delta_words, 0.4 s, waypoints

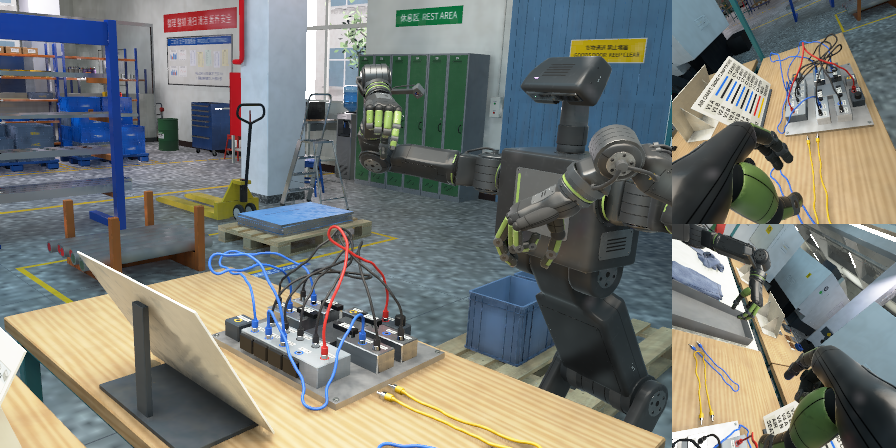R 117 139 1336, -3 94 -35, 14 -34 -93, 48, tips 15 4 124, 15 90 125, 7 43 74, -10 40 66, -21 39 59. L 325 273 968, 8 97 22, 93 0 -36, 35, tips 15 -22 124, 24 -72 126, 6 -72 125, -10 -40 66, -22 -39 59. Base. Camera 612, 1 23 97, 100 -3 0

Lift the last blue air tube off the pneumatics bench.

R right 3 up 1 away 6 tipaway 0 close 1t500500500i500500499m500500500l499500500 L right 3 up 2 away 6 tipaway 0t500501500m500500500r500500500l500500500 B515511497
